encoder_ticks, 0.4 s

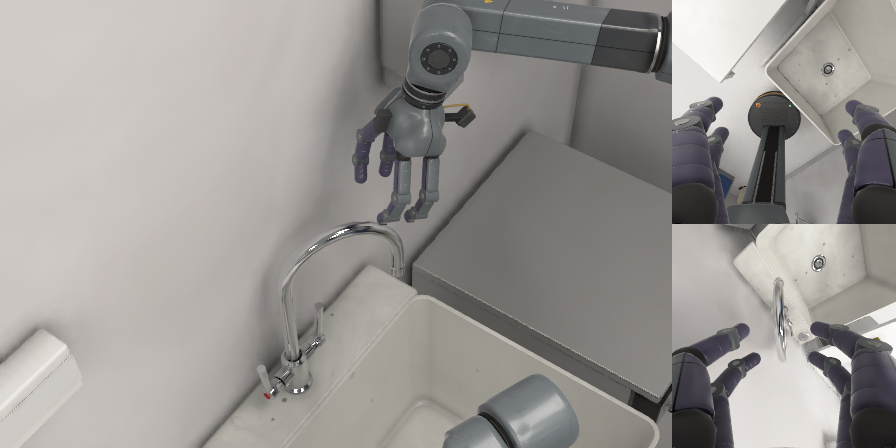R joints 3 113 -4 74 -59 80 61, 586 -619 1271, 30 8 -95, -22 98 1, 76, tips 22 -52 176, 22 43 176, -22 43 176, -22 -43 176. L joints 109 17 -91 83 -73 97 -23, 527 -95 1230, 0 0 -100, 0 -100 0, 151, tips 22 88 176, 22 -88 176, -22 -88 176, -22 88 176. Torso joints 714. Camera 749 446 2491, -5 -64 -77, -99 14 -5
2087,3332,2000,2894,1380,2960,2740,76,22,-52,176,22,43,176,-22,43,176,-22,-43,176,3286,2242,1017,2995,1221,3150,1788,151,22,88,176,22,-88,176,-22,-88,176,-22,88,176,714

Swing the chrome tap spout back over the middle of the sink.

2084,3298,2001,2899,1371,2907,2715,47,22,-34,174,22,21,172,-22,21,172,-22,-21,172,3286,2242,1017,2995,1222,3150,1788,151,22,88,176,22,-88,176,-22,-88,176,-22,88,176,714
